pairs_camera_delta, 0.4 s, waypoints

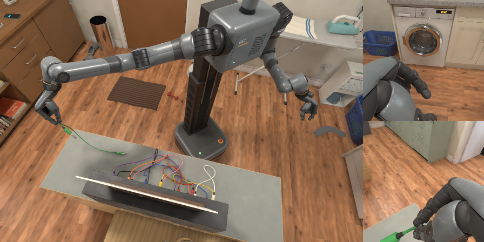R -530 -2 824, 25 79 55, -92 38 -12, 0, tips 17 39 124, 24 53 126, 6 45 64, -14 42 57. L 686 -20 1071, -5 91 40, -96 6 -26, 12, tips 17 -27 123, 25 -66 125, 6 -44 75, -13 -40 67. Base. Camera 1076, 5 -52 -85

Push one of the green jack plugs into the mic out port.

R: position x=-34 y=+20 z=+27 rotation rx=-0.3 ry=+0.0 rz=+0.7 thumb thumb_x=+2 thumb_y=+14 thumb_z=-5 index index_x=-1 index_y=-15 index_z=-6 middle middle_x=+0 middle_y=+0 middle_z=+0 ring ring_x=+0 ring_y=+0 ring_z=+0 | L: position x=+0 y=+0 z=+1 thumb thumb_x=+0 thumb_y=+1 thumb_z=+0 index index_x=+0 index_y=+0 index_z=+0 middle middle_x=+0 middle_y=+0 middle_z=-1 ring ring_x=+0 ring_y=+0 ring_z=+0 | base forward=+0 left=+0 turn_left=+0.0
